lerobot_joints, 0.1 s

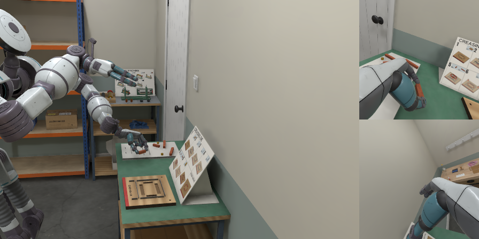R joints 104 54 -61 129 -147 102 -36, 702 -213 1435, 83 35 -43, 39 -92 2, 119, tips 21 -14 152, 30 130 154, 6 130 155. L joints 77 66 -96 117 -3 -50 155, 691 266 901, 52 -53 -67, -72 -69 0, 28, tips 21 -25 153, 22 -91 155, 9 -55 79. Torso joints 522. Base. Camera 956 -1736 1729, -2 95 -30, 100 3 3
{"right_j1.pos": 103.9, "right_j2.pos": 53.6, "right_j3.pos": -60.6, "right_j4.pos": 129.4, "right_j5.pos": -147.0, "right_j6.pos": 102.1, "right_j7.pos": -36.3, "right_grip.pos": 100, "right_thumb_x.pos": 21.3, "right_thumb_y.pos": -13.6, "right_thumb_z.pos": 151.9, "right_index_x.pos": 29.9, "right_index_y.pos": 129.6, "right_index_z.pos": 153.6, "right_middle_x.pos": 5.8, "right_middle_y.pos": 130.2, "right_middle_z.pos": 154.5, "left_j1.pos": 77.3, "left_j2.pos": 65.7, "left_j3.pos": -95.6, "left_j4.pos": 116.6, "left_j5.pos": -2.8, "left_j6.pos": -50.4, "left_j7.pos": 155.2, "left_grip.pos": 23, "left_thumb_x.pos": 21.3, "left_thumb_y.pos": -24.7, "left_thumb_z.pos": 153.3, "left_index_x.pos": 22.1, "left_index_y.pos": -90.6, "left_index_z.pos": 154.9, "left_middle_x.pos": 8.8, "left_middle_y.pos": -55.4, "left_middle_z.pos": 79.4, "t1.pos": 522.4, "forward.pos": 0.0, "left.pos": 0.0, "turn_left.pos": 0.0}

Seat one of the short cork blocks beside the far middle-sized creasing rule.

{"right_j1.pos": 103.9, "right_j2.pos": 53.6, "right_j3.pos": -60.6, "right_j4.pos": 129.4, "right_j5.pos": -147.0, "right_j6.pos": 102.0, "right_j7.pos": -36.3, "right_grip.pos": 100, "right_thumb_x.pos": 21.2, "right_thumb_y.pos": -13.5, "right_thumb_z.pos": 151.9, "right_index_x.pos": 30.0, "right_index_y.pos": 129.5, "right_index_z.pos": 153.6, "right_middle_x.pos": 5.7, "right_middle_y.pos": 130.2, "right_middle_z.pos": 154.5, "left_j1.pos": 79.0, "left_j2.pos": 61.1, "left_j3.pos": -95.7, "left_j4.pos": 115.9, "left_j5.pos": -0.7, "left_j6.pos": -50.8, "left_j7.pos": 152.1, "left_grip.pos": 11, "left_thumb_x.pos": 22.1, "left_thumb_y.pos": -32.4, "left_thumb_z.pos": 152.3, "left_index_x.pos": 22.9, "left_index_y.pos": -83.3, "left_index_z.pos": 154.0, "left_middle_x.pos": 8.8, "left_middle_y.pos": -54.9, "left_middle_z.pos": 79.5, "t1.pos": 522.5, "forward.pos": 0.0, "left.pos": -0.1, "turn_left.pos": 0.0}
